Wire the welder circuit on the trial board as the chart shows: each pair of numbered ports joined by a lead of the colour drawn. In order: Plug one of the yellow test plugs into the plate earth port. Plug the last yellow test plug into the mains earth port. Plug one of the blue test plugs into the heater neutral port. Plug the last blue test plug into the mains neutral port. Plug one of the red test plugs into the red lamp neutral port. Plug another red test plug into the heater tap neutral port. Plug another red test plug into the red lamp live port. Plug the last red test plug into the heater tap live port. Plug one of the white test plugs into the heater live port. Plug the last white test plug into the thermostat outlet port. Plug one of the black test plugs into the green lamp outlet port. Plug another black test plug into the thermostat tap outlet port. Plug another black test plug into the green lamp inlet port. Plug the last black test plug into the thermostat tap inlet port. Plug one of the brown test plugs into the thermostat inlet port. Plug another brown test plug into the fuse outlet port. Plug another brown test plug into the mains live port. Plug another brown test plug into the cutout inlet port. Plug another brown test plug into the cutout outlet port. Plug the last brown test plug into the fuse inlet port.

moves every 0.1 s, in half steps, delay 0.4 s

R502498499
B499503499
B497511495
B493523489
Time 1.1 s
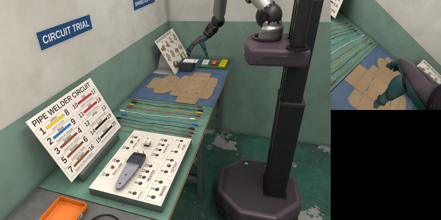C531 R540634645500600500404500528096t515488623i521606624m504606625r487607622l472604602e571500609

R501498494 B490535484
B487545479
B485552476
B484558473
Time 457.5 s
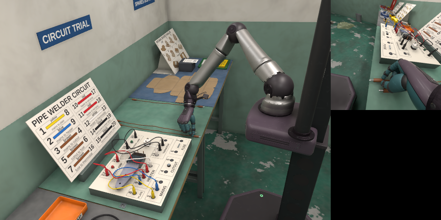C531 R522698531525594477433500426000t515539625i521556625m506543574r490540566l478539560e580583573

R497474503
R497456505
R499446504
R501454502i499501500
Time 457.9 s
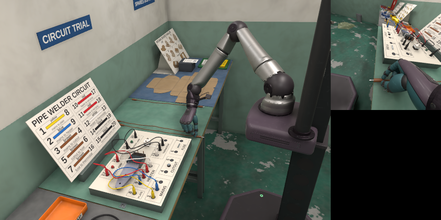C531 R524698530525594477433500426000t515539625i521556625m506543574r490540566l478539560e581582573

hold
hold
hold
hold
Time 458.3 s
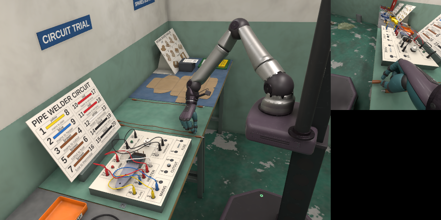C531 R523691531525594477433500426000t515539625i522555625m506543574r490540566l478539560e583576571

hold
R502500499501494502500t499479502i499511500
R503502497503488503500t500468499i496520489
R501504494503478505500t500471495i495520482
R502506492504472507500t501486492i497512485
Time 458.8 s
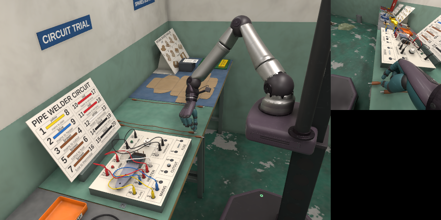C531 R523689531525594477433500426000t515539625i521556625m506543574r490540566l478539560e584576570

R502508492504468507500t500502486i499500493
R504508493504468507500t501509485i501492498
R502508492504468507500t501510489i501489500
R504508493504468507500t501511495i500495500
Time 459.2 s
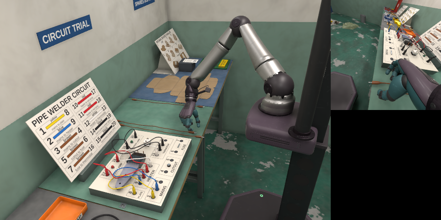C531 R523690531525595481441499419036t515509621i516576609m506543574r490540566l478539560e582576570

R504506493504472507500t501511498i500496500
R503504495503478505500t500501499i500498499
R501502496t501505498i502491496m500500497r500500498l501500498
R500500498501494502500t500501500i500499500m500501500r499500500l501500500
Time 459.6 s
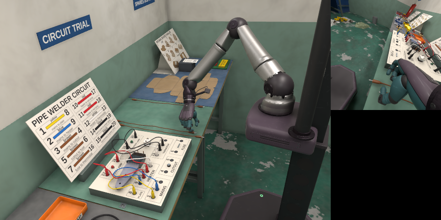C531 R523692530524596488457499410019t516521607i517567608m506543574r490540566l478539560e579578570

Rm500500501r500500501
Rt500500501i500501501r500500501l500500501
Rt501508497i502492496m500500498r500500498l500500498
R502500500t501502500i500501500m500501500r501500500l500499500
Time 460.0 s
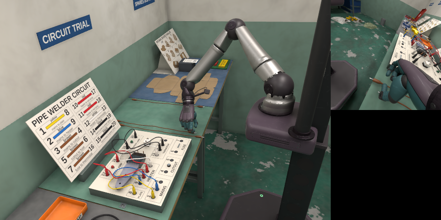C531 R523692529523597492466500406010t517528605i518561606m506543573r490540565l479539559e577579570

R504504499499500498500t500500501m500500501r500500501l500500501
R511514497498500493500r500500501l500500501
R516526492497498489500
R523540489496498484500
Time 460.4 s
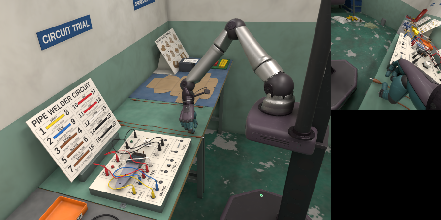C531 R523692529522597492466500406005t518532605i519559605m506544573r490540565l479539558e577578569

R521544489496498484500
R516542494
R509536496
R504526499499500498500
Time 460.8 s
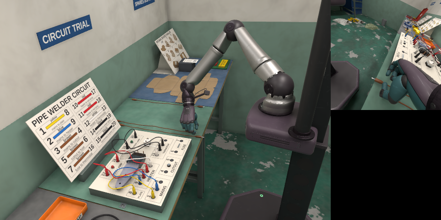C531 R526696528528596490467500406010t517529607i518565607m506543575r490540566l478539560e574582570

R502518499
hold
hold
hold
